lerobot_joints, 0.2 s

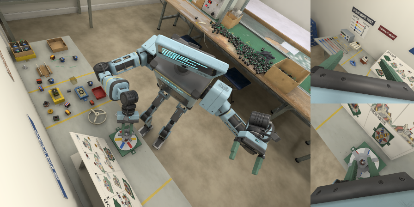R joints 107 26 -67 109 -113 84 30, 538 -19 117, 34 36 -87, 73 -69 1, 30. L joints 50 73 41 133 65 -93 -132, 427 478 388, 93 17 -32, 25 -94 22, 110. Torso joints 336. Base. Camera 878 191 968, -57 -20 -79, -59 77 23
{"right_j1.pos": 107.2, "right_j2.pos": 26.0, "right_j3.pos": -67.1, "right_j4.pos": 108.7, "right_j5.pos": -113.3, "right_j6.pos": 84.0, "right_j7.pos": 30.0, "right_grip.pos": 27, "left_j1.pos": 49.9, "left_j2.pos": 73.0, "left_j3.pos": 41.1, "left_j4.pos": 133.3, "left_j5.pos": 65.3, "left_j6.pos": -92.7, "left_j7.pos": -132.3, "left_grip.pos": 100, "t1.pos": 335.5, "forward.pos": 0.0, "left.pos": 0.0, "turn_left.pos": 0.0}

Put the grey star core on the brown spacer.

{"right_j1.pos": 106.2, "right_j2.pos": 26.2, "right_j3.pos": -67.8, "right_j4.pos": 109.8, "right_j5.pos": -115.3, "right_j6.pos": 83.7, "right_j7.pos": 32.0, "right_grip.pos": 0, "left_j1.pos": 49.9, "left_j2.pos": 73.0, "left_j3.pos": 41.1, "left_j4.pos": 133.3, "left_j5.pos": 65.3, "left_j6.pos": -92.7, "left_j7.pos": -132.3, "left_grip.pos": 100, "t1.pos": 335.6, "forward.pos": -0.1, "left.pos": 0.0, "turn_left.pos": 0.0}
